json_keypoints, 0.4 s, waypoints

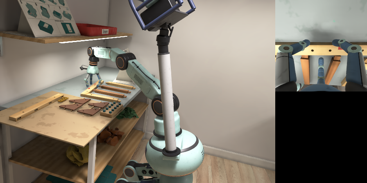R 582 -306 34, 0 0 -100, -39 -92 0, 69, tips 0 -43 146, 37 21 147, -37 21 146. Base. Camera -146 1157 534, 23 -92 -31, -95 -28 12
{"arm": {"points": [582.1, -306.4, 154.0, 599.4, -264.8, 34.2, 565.0, -347.3, 33.9], "thumb": [0.0, -42.7, 146.1], "index": [37.1, 21.3, 146.6], "middle": [-36.9, 21.2, 146.4]}, "base": [0.0, 0.0, 0.000]}

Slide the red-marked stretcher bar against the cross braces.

{"arm": {"points": [582.0, -306.3, 136.8, 599.4, -264.6, 16.9, 565.0, -347.3, 16.6], "thumb": [0.0, -43.0, 146.1], "index": [37.3, 20.9, 146.7], "middle": [-37.3, 21.4, 146.5]}}
